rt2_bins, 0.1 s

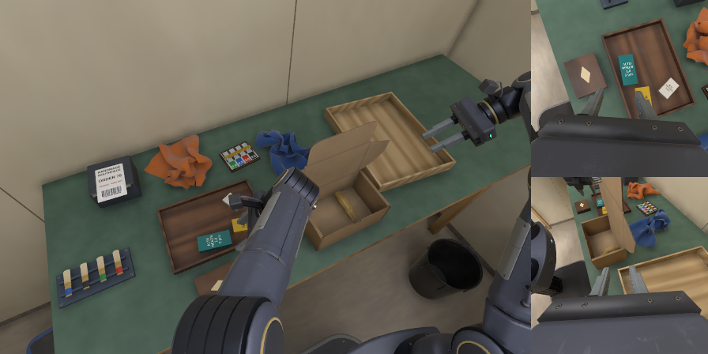R 480 -410 211, 23 73 -64, 95 -30 0, 34. L 497 114 112, 21 44 -87, 90 -43 1, 57. Base. Camera 205 203 778, 51 -26 -82, -43 -90 1

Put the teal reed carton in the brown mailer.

0 128 128 128 128 128 128 175 138 136 123 128 127 141 123 128 128 128
